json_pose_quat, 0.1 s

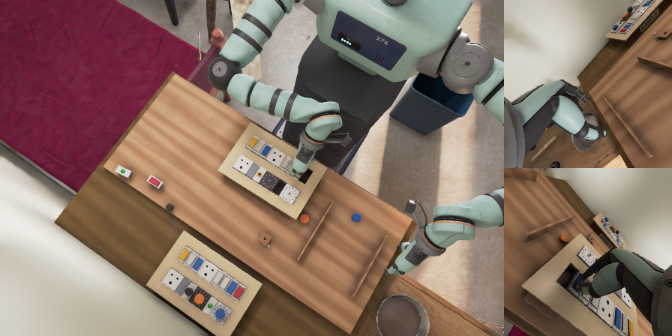R 422 33 88, 1 1 -100, 100 0 1, 1, tips 13 29 104, 13 50 105, 5 36 63. L 512 351 169, 0 0 -100, -100 1 0, 36, tips 13 -6 104, 13 -73 105, 5 -37 63. Base. Camera 708 57 1107, -20 -13 -97, -55 83 0
{"right": {"position": [0.422, 0.033, 0.088], "rotation": [0.001, -0.707, -0.707, -0.005], "gripper": 0.001, "thumb": [0.013, 0.029, 0.104], "index": [0.013, 0.050, 0.105], "middle": [0.005, 0.036, 0.063]}, "left": {"position": [0.512, 0.351, 0.169], "rotation": [0.000, -0.705, 0.710, -0.003], "gripper": 0.036, "thumb": [0.013, -0.006, 0.104], "index": [0.013, -0.073, 0.105], "middle": [0.005, -0.037, 0.063]}, "base": [0.000, 0.000, 0.000]}

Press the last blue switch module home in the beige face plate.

{"right": {"position": [0.431, 0.023, 0.099], "rotation": [0.005, -0.720, -0.694, -0.009], "gripper": 0.020, "thumb": [0.012, 0.013, 0.105], "index": [0.012, 0.066, 0.106], "middle": [0.005, 0.036, 0.062]}, "left": {"position": [0.513, 0.351, 0.169], "rotation": [0.001, -0.705, 0.710, -0.003], "middle": [0.005, -0.036, 0.063]}}
